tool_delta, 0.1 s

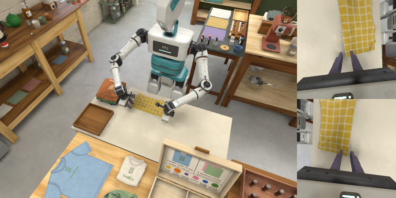R -140 1190 934, 23 94 24, -37 31 -88, 30. L 137 1190 814, 1 94 33, 37 -31 88, 30. Base. Camera 2018, 0 76 64, 100 0 0

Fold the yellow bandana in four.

R501506486491503499500 L501494486510502502500
